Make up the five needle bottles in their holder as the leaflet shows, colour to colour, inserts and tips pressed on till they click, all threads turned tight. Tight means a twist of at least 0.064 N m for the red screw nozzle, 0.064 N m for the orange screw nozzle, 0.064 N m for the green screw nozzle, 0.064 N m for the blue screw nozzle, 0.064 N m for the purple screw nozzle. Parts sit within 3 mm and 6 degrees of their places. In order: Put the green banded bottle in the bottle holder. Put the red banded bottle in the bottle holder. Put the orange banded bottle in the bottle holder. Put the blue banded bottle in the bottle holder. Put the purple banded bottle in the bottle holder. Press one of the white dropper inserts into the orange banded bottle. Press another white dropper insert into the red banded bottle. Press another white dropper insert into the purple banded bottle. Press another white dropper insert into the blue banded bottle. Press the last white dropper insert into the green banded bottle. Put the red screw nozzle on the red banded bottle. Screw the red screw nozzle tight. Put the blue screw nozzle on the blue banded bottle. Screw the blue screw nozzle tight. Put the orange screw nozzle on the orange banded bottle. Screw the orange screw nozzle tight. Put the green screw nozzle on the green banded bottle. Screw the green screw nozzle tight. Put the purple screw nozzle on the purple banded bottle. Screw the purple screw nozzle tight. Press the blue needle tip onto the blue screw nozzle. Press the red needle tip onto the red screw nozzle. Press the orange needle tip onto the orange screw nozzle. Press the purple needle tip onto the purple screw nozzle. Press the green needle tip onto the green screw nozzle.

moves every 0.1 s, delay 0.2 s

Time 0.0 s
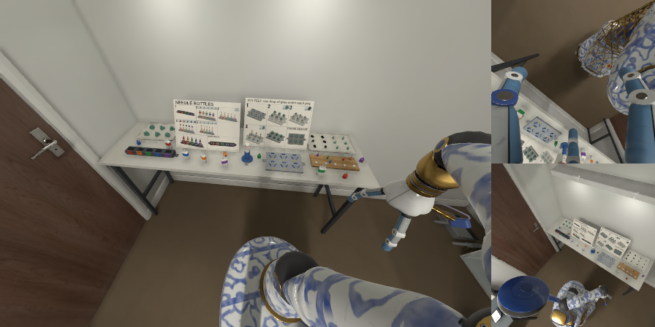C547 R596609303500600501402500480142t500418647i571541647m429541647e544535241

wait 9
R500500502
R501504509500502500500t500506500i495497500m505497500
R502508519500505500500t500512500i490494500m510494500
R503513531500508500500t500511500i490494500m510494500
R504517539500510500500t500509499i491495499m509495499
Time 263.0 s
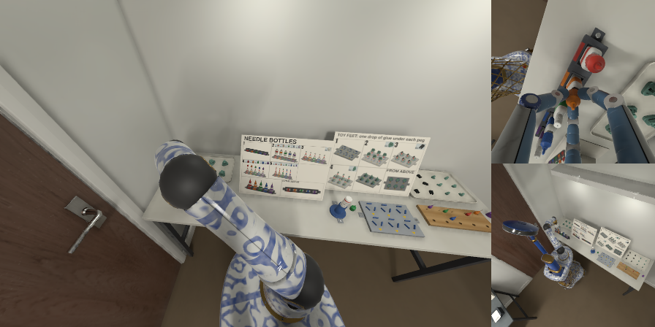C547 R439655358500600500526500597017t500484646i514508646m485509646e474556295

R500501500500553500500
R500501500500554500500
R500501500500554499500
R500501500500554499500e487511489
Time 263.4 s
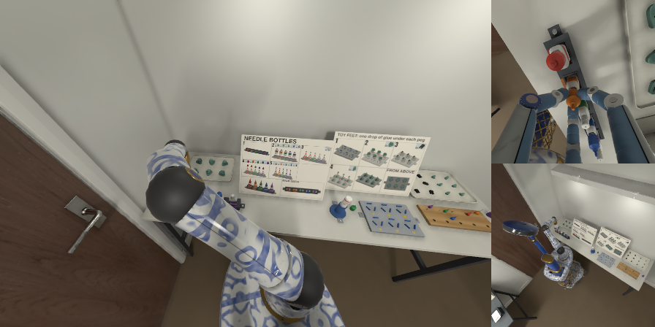C547 R439654358500600500589500546017t500484646i514508646m485509646e469559291

R500501500501554499500i491498496
R500501500500554499500
R500501500500554500500i490501496m506491496
R500501500500554500500e489513491
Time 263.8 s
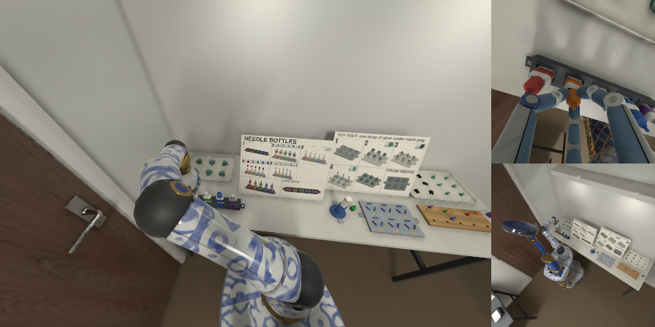C547 R439655358500600500589500455017t500484646i516506646m487511646e463565286

R500501499500550499500i489503497m503488497
R500500500500531499500
hold
hold
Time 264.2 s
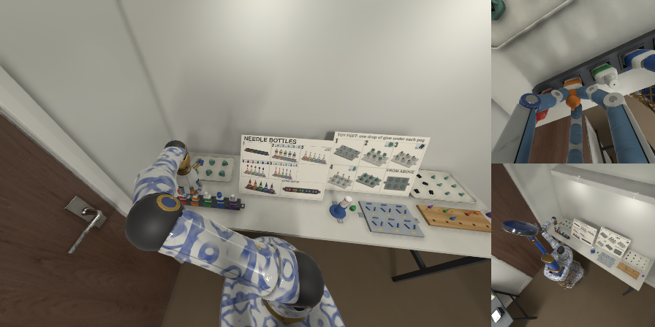C547 R439655358500600500539500408017t500484646i515506646m489512646e459569283

hold
hold
R500501500500501500500
R500501500500492500500
R500500499500476500500
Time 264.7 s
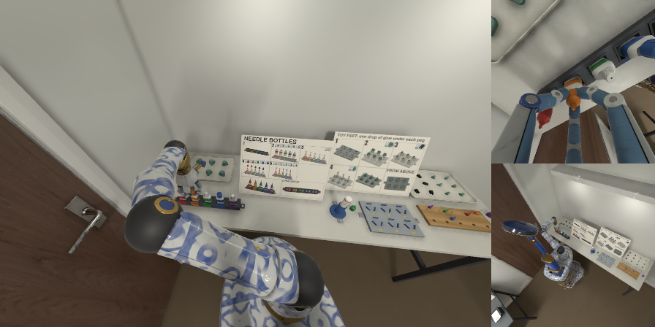C547 R439655358500600500531500405017t500484646i515507646m487510646e459570283

R500500499500474500500t500504498i495501498m502495498
R500500500500487500500t500500499i501499500m501501500
Rt500499500i502499500m501503500
Rt500498500i503499500m500502500
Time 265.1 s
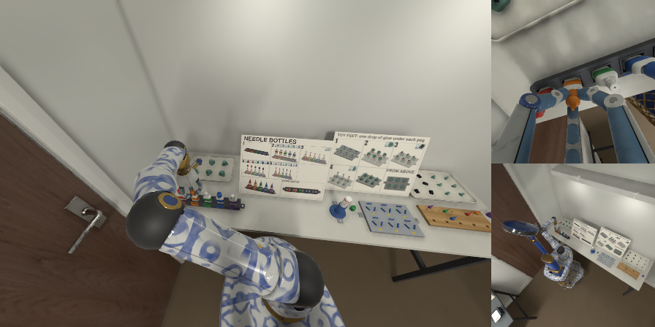C547 R439655358500600500557500417017t500484646i514509646m485508647e460568284

Rt500498500i502500500m499502500
Rt500497500i503501500m498502500
Rt500496500i504503500m496502500
R500500500i503503500m496500500
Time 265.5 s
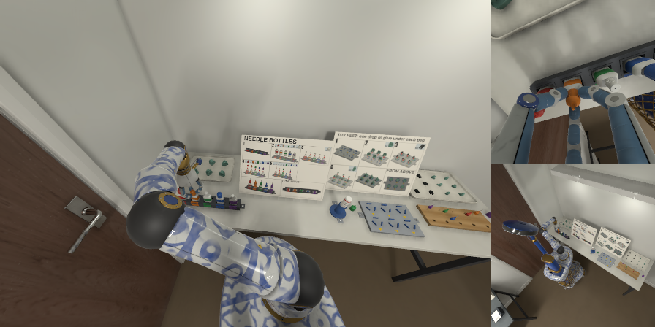C547 R439655358500600500557500418022t500481646i517508646m485511647e461568284

hold
Rt500499500
Ri500501500
hold
hold
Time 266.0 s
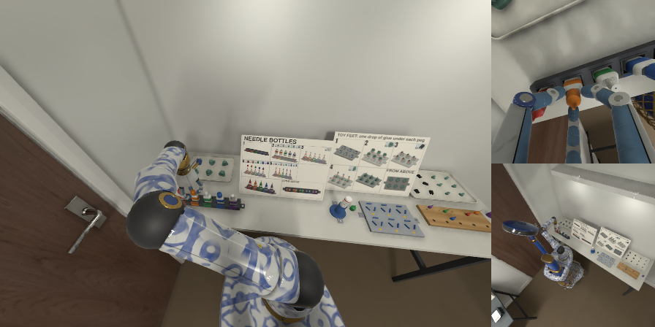C547 R439655358500600500557500418030t500477646i520511646m481512647e461568284

R500490500t500497500i502501500m497501500
R502480500500499500500
R510476499i502501500
R520477498500498500500e511484493
R535484497500497500500e514481492
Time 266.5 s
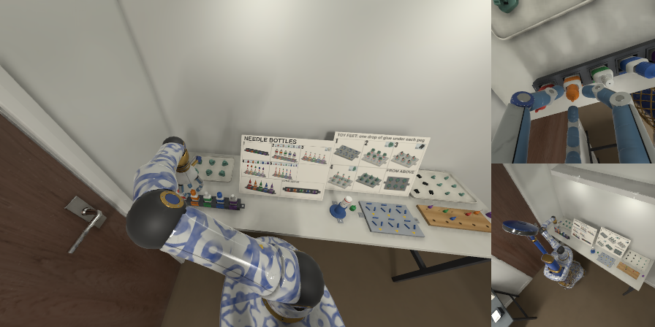C547 R440649358500600501557500418034t500475646i522512646m478512647e462566284

R548492497500497500500e517479494
R553496497500496500500e518479497
R554497497500496499500
R554498497500496499500
